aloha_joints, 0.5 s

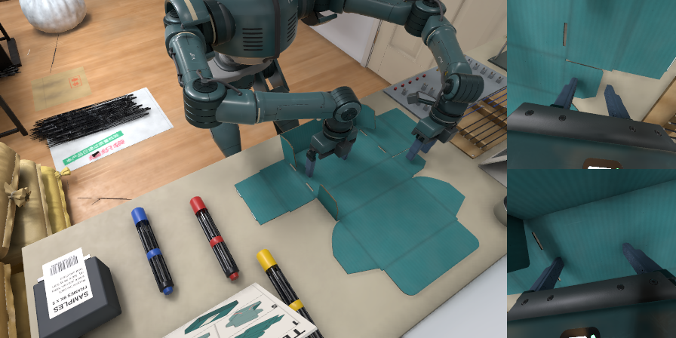R joints 92 17 -98 88 -88 82 -110, 469 -27 15, 0 0 -100, -1 100 0, 109. L joints 87 35 -90 71 -87 85 -144, 569 211 24, 0 -9 -100, -1 100 -9, 51. Torso joints 199. Base. Camera 819 -449 666, -53 29 -80, 50 87 -1
[1.526, 0.608, -1.572, 1.234, -1.523, 1.479, -2.513, 0.46, 1.600, 0.298, -1.710, 1.536, -1.540, 1.440, -1.913, 0.99, 0.199, 0.000, 0.000, 0.000]

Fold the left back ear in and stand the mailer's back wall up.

[1.506, 0.561, -1.577, 1.215, -1.534, 1.460, -2.485, 0.46, 1.573, 0.296, -1.729, 1.527, -1.546, 1.427, -1.920, 1.00, 0.198, 0.000, 0.000, 0.000]
